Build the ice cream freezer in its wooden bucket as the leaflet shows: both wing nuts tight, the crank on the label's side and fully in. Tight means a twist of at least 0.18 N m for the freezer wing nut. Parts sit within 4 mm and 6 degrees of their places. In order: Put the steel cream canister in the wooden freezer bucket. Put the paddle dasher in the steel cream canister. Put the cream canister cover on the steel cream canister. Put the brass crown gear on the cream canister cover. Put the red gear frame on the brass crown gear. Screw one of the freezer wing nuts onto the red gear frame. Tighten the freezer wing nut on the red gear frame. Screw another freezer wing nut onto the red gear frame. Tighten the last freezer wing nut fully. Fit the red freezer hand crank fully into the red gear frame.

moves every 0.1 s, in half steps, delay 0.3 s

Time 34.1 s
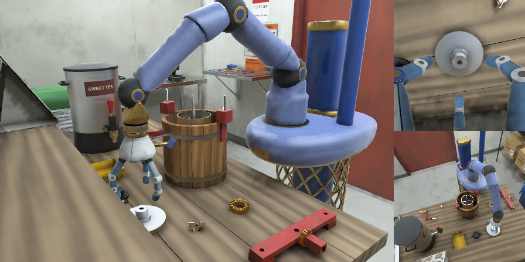C518 R463602426500600500487500401095t500444646i548528646m452528646e523495460

hold
R500510502t500504500i497498500m503498500
R500524502t500510500i492496500m507495500
R500540502t500513500i489494500m511494500
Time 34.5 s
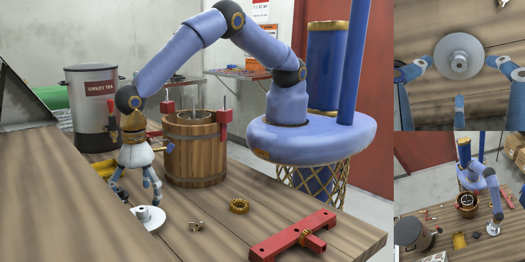C518 R463603426500600500487500401095t500444646i548528646m452528646e522495460

R500548500t500512500i489494500m511494500
R502542500t500511500i490494500m510494500
R500528500t500511500i490494500m510494500
R500514500t500512500i490494500m510494500
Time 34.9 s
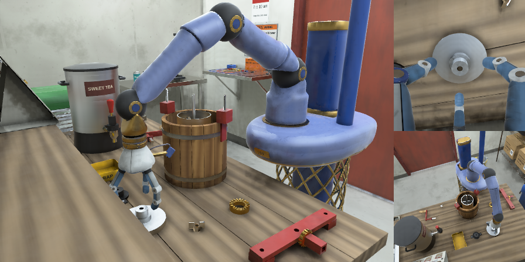C518 R463609426500600500487500401076t500455646i540523646m460523646e520500459

Rt500512500i490494500m510494500
Rt500512500i490494500m510494500
Rt500510500i490494500m510494500
Rt500505500i494497500m504497500
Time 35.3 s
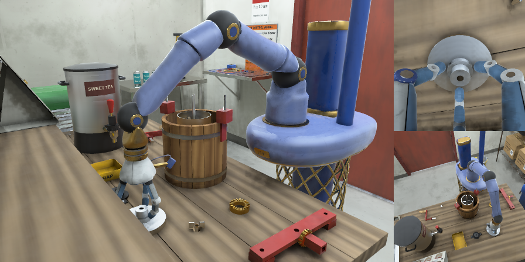C518 R463615426500600500488500401048t500470646i528516646m472516647e520502458

Rt500499500i501500500m505497500
Rt500505498i494496497m506497497
Rt500514494i484491492m515491492
Rt500516493i481489490m517490490
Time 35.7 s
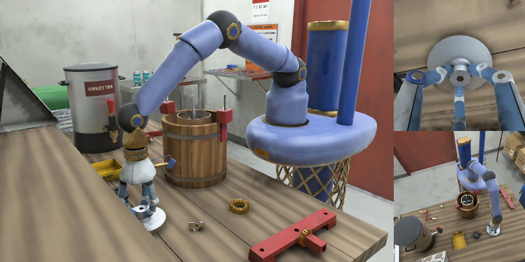C518 R463615426500600500487500401027t500479646i520512646m481511646e520502458

Ri482490491
R500496500
R500488500
R500474500498500502500
R502450502492500510500
R504428506486502520500t500515493i482489490m517490490
R506412512481504528500t500517492i479487489m520489489
